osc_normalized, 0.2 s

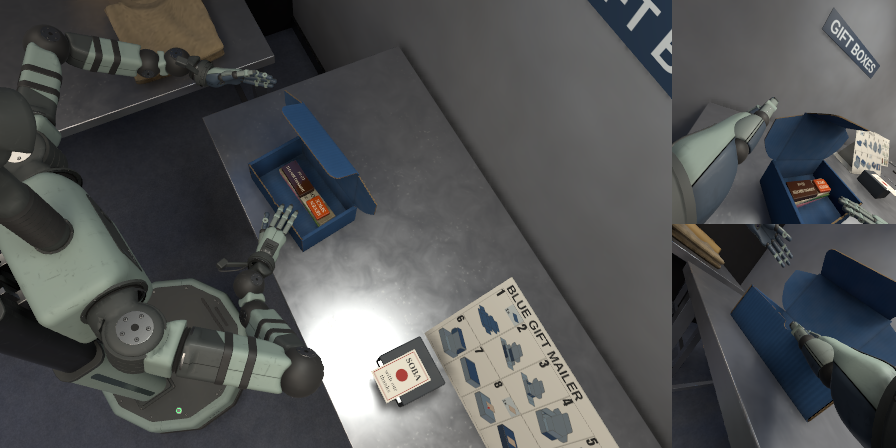R 422 -66 831, 31 35 -88, 81 38 44, 26, tips 47 87 63, 23 121 81, 4 129 85, -15 123 81. L 536 206 1012, -8 -98 -17, -99 9 -5, 25, tips 47 -87 62, 23 -120 81, 4 -129 86, -15 -121 83. Base. Camera 221 -533 2097, 26 29 -92, 81 -59 4

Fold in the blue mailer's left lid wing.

[0.003, -0.001, -0.004, 0.000, 0.000, 0.000, 0.73, 0.000, 0.000, 0.000, 0.000, 0.000, 0.000, 0.000, 0.000, 0.000, 0.005, 0.004, -0.009, 0.163, -0.093, -0.063, -0.106, 0.122, -0.033, 0.39, 0.000, 0.000, 0.000, 0.000, 0.000, 0.000, 0.000, 0.000, 0.000, 0.000, 0.008, 0.002, 0.000, 0.000, 0.000]
